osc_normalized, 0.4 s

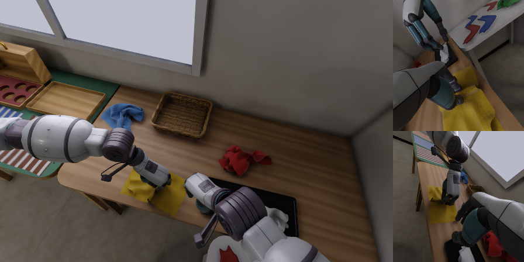R 621 -150 132, 0 -1 -100, 53 85 -1, 31, tips 21 32 153, 30 84 155, 6 84 155. L 626 17 25, 1 0 -100, -21 98 0, 0, tips 21 -46 153, 31 -63 155, 6 -60 154. Base. Camera 440 -192 777, 54 22 -81, 46 -89 7

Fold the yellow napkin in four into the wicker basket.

[0.000, 0.000, 0.000, 0.000, 0.000, 0.000, 0.47, 0.000, 0.000, 0.000, 0.000, 0.000, 0.000, 0.000, 0.000, 0.000, 0.010, 0.002, 0.137, 0.000, 0.000, 0.000, 1.00, 0.000, 0.000, 0.000, 0.000, 0.000, 0.000, 0.000, 0.000, 0.000, 0.000, 0.000, 0.000]
